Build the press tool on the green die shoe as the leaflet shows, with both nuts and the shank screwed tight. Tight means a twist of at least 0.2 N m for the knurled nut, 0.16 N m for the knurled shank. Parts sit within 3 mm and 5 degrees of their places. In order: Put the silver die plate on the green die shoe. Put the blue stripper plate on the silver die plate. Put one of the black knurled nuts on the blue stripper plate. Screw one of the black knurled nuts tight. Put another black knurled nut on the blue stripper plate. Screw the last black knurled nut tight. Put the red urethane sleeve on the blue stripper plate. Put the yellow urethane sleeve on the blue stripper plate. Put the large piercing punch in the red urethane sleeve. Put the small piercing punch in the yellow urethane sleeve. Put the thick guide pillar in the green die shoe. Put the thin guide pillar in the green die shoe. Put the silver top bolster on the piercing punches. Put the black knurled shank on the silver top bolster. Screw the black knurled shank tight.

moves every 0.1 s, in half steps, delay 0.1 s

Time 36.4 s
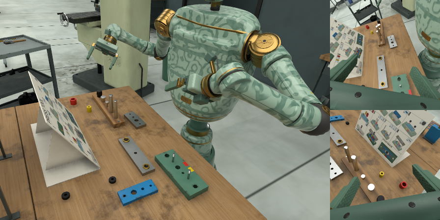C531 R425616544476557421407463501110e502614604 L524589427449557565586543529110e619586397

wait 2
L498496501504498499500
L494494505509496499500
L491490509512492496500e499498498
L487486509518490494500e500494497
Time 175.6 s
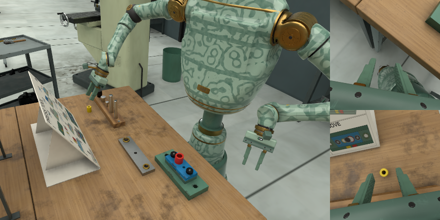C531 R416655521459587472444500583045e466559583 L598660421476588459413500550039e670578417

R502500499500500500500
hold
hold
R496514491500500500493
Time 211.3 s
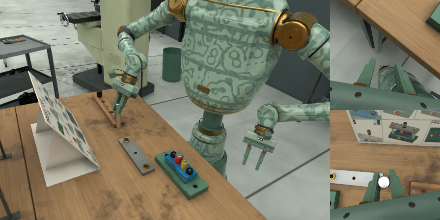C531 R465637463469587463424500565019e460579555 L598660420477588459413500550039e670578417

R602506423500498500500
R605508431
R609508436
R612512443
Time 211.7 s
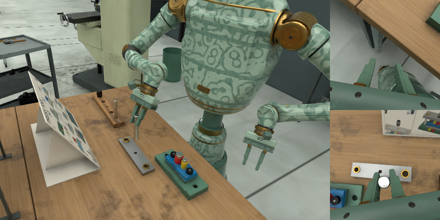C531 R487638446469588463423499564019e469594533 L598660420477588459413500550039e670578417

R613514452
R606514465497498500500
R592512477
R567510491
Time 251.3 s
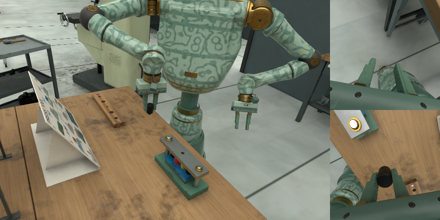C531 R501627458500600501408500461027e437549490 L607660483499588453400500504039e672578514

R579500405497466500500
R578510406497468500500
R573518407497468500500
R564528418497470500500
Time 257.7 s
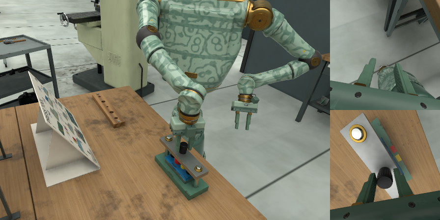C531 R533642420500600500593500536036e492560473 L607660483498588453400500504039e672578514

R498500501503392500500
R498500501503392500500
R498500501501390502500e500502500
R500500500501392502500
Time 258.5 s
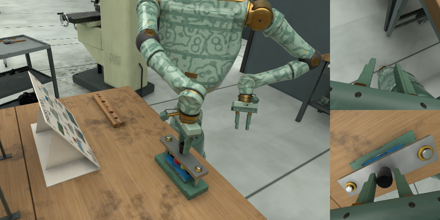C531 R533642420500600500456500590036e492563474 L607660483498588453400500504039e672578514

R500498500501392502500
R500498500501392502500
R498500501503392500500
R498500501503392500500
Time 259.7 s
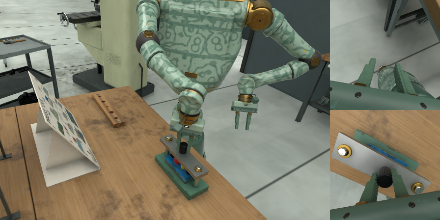C531 R533642420500600500406500534027e492565475 L607660483498588453400500504039e672578514

R498500501499610498500
R498500501497610500500
R500500500497608500500e502490496
R500500500499610498500
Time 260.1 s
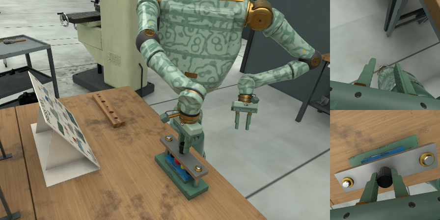C531 R533642420500600500462500592027e492563475 L607660483498588453400500504039e672578514

R500500500499610498500
R500500500497608500500
R498500501497608500500
R498500501497610500500e499488496
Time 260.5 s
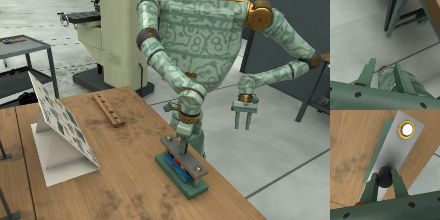C531 R533642420500600500542500591027e492562474 L607660483498588453400500504039e672578514

R500500500499610498500
R500500500499608498500
R500500500497608500500
R500500500497608500500
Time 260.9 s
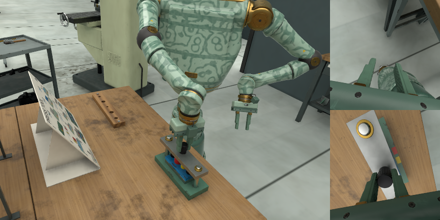C531 R533642420501600501595499530027e493560474 L607660483498588453400500504039e672578514

R498500501497610500500e499486496
R498500501497610500500
R500500500497608500500
R500500500497608500500
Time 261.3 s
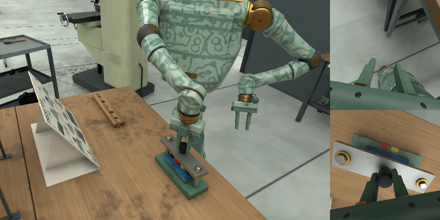C531 R533642420500600500587500450027e493558473 L607660483498588453400500504039e672578514

R500500500497610500500e507488500
R500500500497610500500
R499500498497608500500
R499498498497600500500
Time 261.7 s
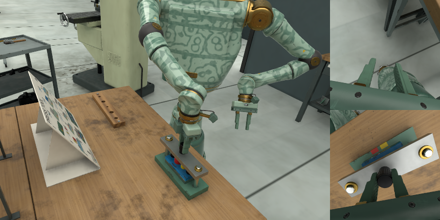C531 R533642420500600500522500402027e494556473 L607660483498588453400500504039e672578514

R499498498497564500500
hold
hold
hold
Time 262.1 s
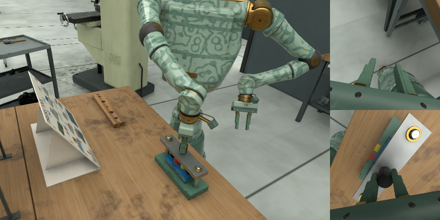C531 R533642420500600501483500401027e495556473 L607660483498588453400500504039e672578514

R500498500498454501510
R500498500500408500509e494500499
R498500501501392502500
R500500500501390502500
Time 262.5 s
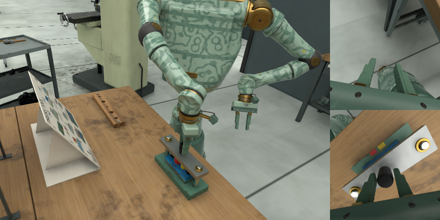C531 R533642420500600500528500404036e494556473 L607660483498588453400500504039e672578514

R500500500501392502500
R498500501501392502500
R500500503503392500500e496504501
R501500502503392500500
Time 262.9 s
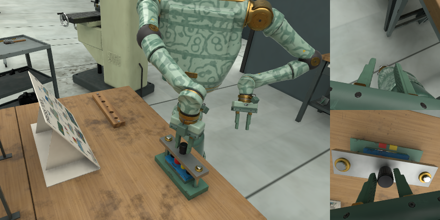C531 R533642420500600499589500455036e493558473 L607660483498588453400500504039e672578514

R503500500501390502500
R500500500501392502500
R498500501503392500500
R498500501503392500500e501504502
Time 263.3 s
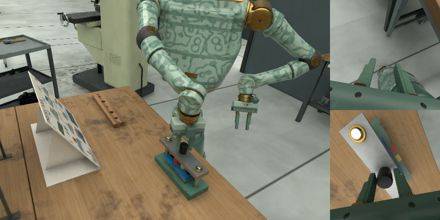C531 R533642420500600500593500536036e492560474 L607660483498588453400500504039e672578514

R500500500501392502500
R500498500501390502500
R501500502501390502500
R500500500500392500500
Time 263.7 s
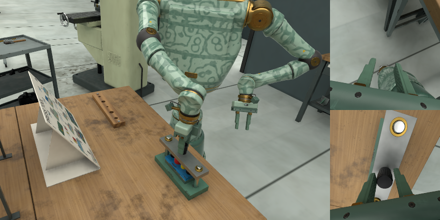C531 R533642420500600500537500593036e492562474 L607660483498588453400500504039e672578514

R500500503503392500500e501504502
R498500501501392502500
R502498499501390502500
R500498500501390502500
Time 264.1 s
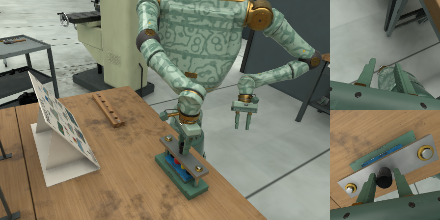C531 R533642420500600500456500590036e492563475 L607660483498588453400500504039e672578514

R501500502501392502500e500500500
R498500501503392500500
R500498500503392500500
R500500500500392500500
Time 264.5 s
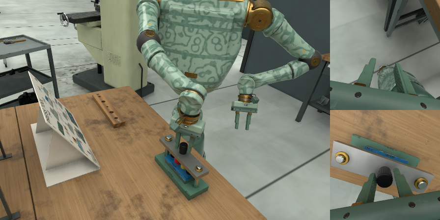C531 R533642420500600501404499528036e492564475 L607660483498588453400500504039e672578514

R500500500500392500500
R498500501501406502488
R500500500500482500500e502494499
R500500500499564498500
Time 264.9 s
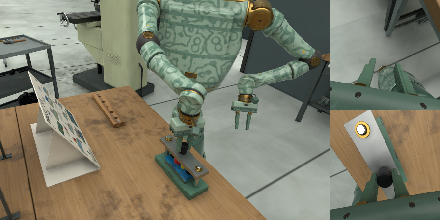C531 R533642420500600500408500461027e492566475 L607660483498588453400500504039e672578514

R500500500499604498500
R500500500498610501495
R500500500498608501500
R498500501497610500500e498492497
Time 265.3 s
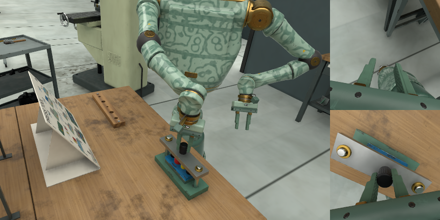C531 R533642420500600501406499534027e492564475 L607660483498588453400500504039e672578514

R498500501497610500500
R497500500499608498500
R498500501499608498500
R498500501497610500500e498490494
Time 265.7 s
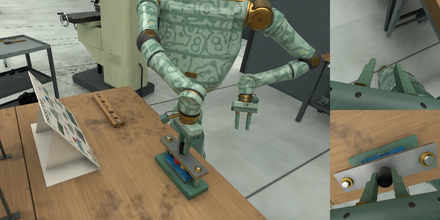C531 R533642420501600501462499592027e492563475 L607660483498588453400500504039e672578514

R498500501498608501500
R498500501497608500500
R498500501497610500500
R498500501499610498500
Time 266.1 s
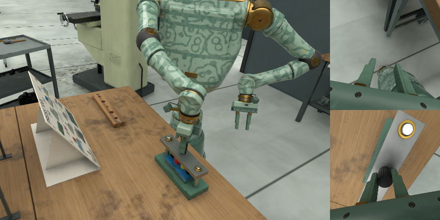C531 R533642420500600500542500591027e492562474 L607660483498588453400500504039e672578514

R500500500499608498500e505490496
R500500500497608500500
R498500501497610500500
R498500501499610498500
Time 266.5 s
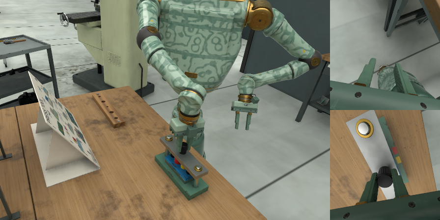C531 R533643420500600500595500530027e492560474 L607660483498588453400500504039e672578514

R498500501499610498500
R500500500497608500500e505488496
R500500500497608500500
R500500500497608500500
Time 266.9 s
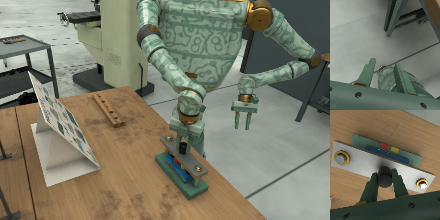C531 R533643420500600500587500450027e493559473 L607660483498588453400500504039e672578514

R500500500497608500500
R500500500497610500500e508488497
R500500500497610500500
R500500500497594500510
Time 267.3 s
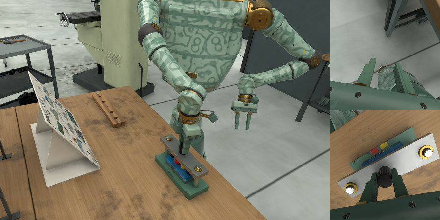C531 R533643420500600500521500402027e494557473 L607660483498588453400500504039e672578514

R500498500500516500509
R500498500500434500500
R500500500500398500500e496504501
R498500501501392502500
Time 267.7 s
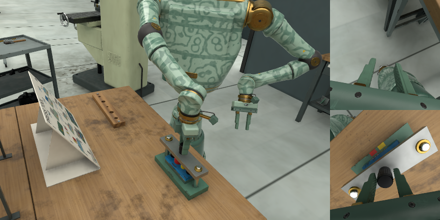C531 R533643420500600500527500404036e494557473 L607660483498588453400500504039e672578514

R498500501501390502500
R500500500501390502500
R500500500501390502500
R501500502503392500500e500506500
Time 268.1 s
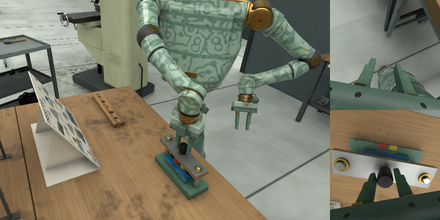C531 R533643420500600499589500455036e493558473 L607660483498588453400500504039e672578514

R501500502503392500500
R500498500501392502500
R498500501501390502500
R498500501501390502500
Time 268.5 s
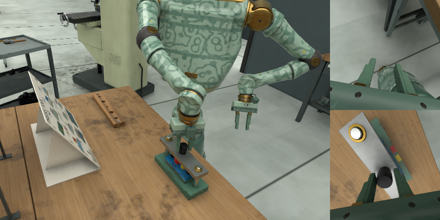C531 R533643420500600500593500536036e492560474 L607660483498588453400500504039e672578514

R500500500501392502500e504504502
R500500500501392502500
R500498500501390502500
R498500501501392502500
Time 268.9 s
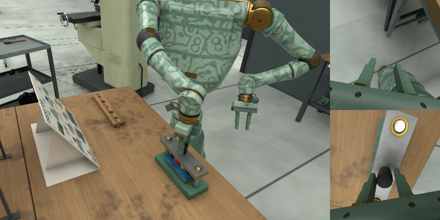C531 R533643420500600500537500593036e492562474 L607660483498588453400500504039e672578514

R500500500503392500500
R501500502503390500500e503500500
R501498502501390502500
R500498500500392500500
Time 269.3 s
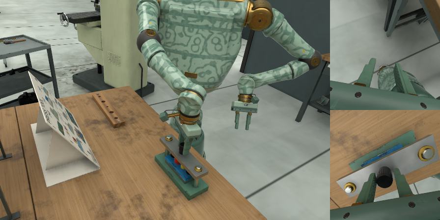C531 R533643420500600501456499590036e493563475 L607660483498588453400500504039e672578514

R500500500500392500500
R498500501501392502500
R498500501501392502500
R500500500501392502500e501500502
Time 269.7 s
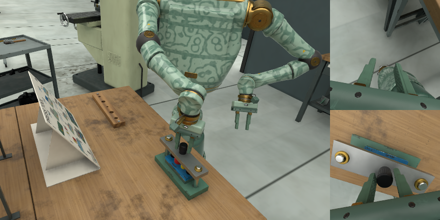C531 R533643420500600500404500529036e492565475 L607660483498588453400500504039e672578514

R500500500501390502500
R500498500503398500500
R500500500502438499500
R500500500500478500500
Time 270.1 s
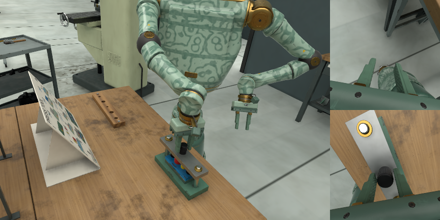C531 R533643420499600500411500455036e492565475 L607660483498588453400500504039e672578514

hold
hold
R500498500499548498488
R500500500499594498500e499492498
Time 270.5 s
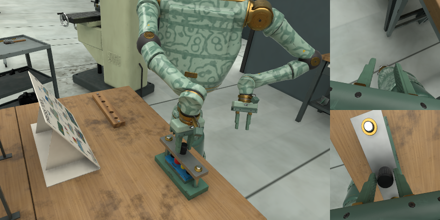C531 R533643420499600500411500455036e492566476 L607660483498588453400500504039e672578514

R500500500497608500500
R501500502497608500500
R500500500499608498500
R498500501499608498495
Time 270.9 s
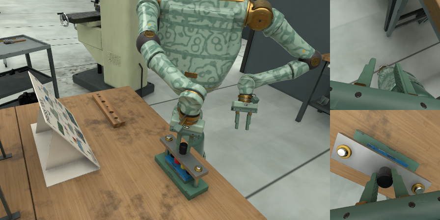C531 R533643420500600500406500534027e492565475 L607660483498588453400500504039e672578514

R500500503497610500500e499492496
R500500500499610498500
R500500500499608498500
R500500500497608500500
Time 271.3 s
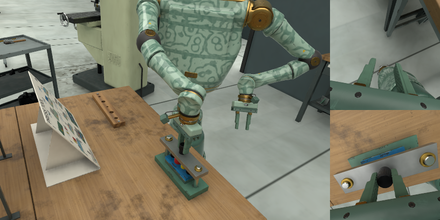C531 R533643420500600501462499592027e492563475 L607660483498588453400500504039e672578514

R500500500497608500500e499490496
R500500500499610498500
R500500500499610498500
R500500500497610500500
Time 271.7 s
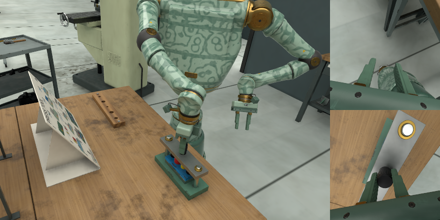C531 R533643420500600501542499591027e493562474 L607660483498588453400500504039e672578514

R500500500497608500500
R500500500497608500500e500488497
R500500500497610500500
R500500500497610500500
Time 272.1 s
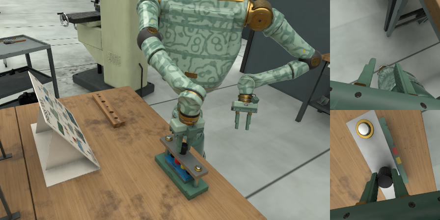C531 R533643420500600501595500531027e493561474 L607660483498588453400500504039e672578514

R499500498497608500500
R499500498497608500500e502488499
R499500498497610500500
R499500498496610501500
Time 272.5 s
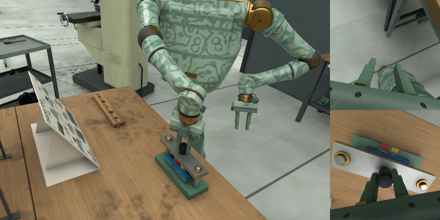C531 R533643420500600501587500450027e493559473 L607660483498588453400500504039e672578514

R499500498496608501500
R497500500497608500500
R497500500497610500500e505486496
R497500500497594500510
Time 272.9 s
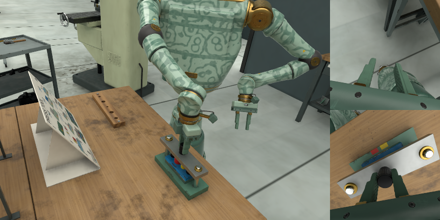C531 R533643420501600500522500402027e494558473 L607660483498588453400500504039e672578514

R499500498498516501509
R500500500500434503500
R501498502500398503500
R501498502501392502500
